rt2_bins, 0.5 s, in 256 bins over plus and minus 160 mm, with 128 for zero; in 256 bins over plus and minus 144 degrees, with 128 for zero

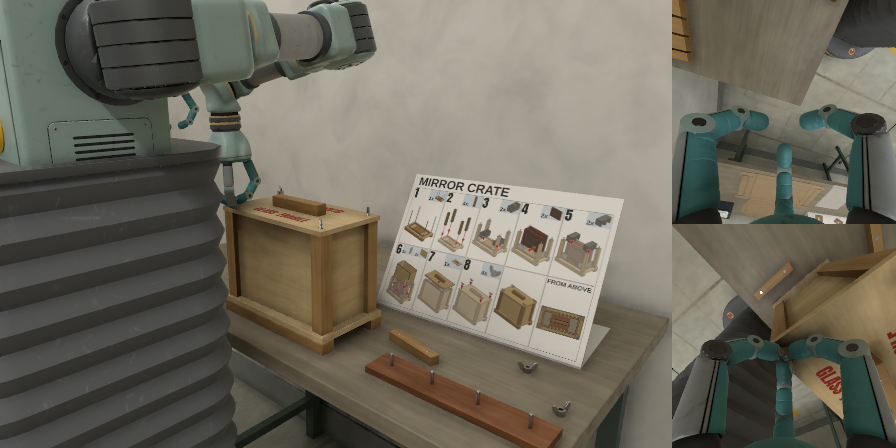R 360 116 1027, 3 -1 -100, 36 -93 2, 10, tips 0 -12 132, 13 7 132, -10 6 131. L 403 420 1159, 0 0 -100, -66 -75 0, 37, tips 0 27 133, 23 -13 132, -23 -13 132. Base. Camera -227 -738 1261, 69 67 -26, 69 -72 -1

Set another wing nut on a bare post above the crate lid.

0 130 129 128 128 128 74 255 128 128 128 128 128 128 128 128 128 128 128 128 128 128 128 188 128 128 128 128 128 128 128 128 128 128 128 128
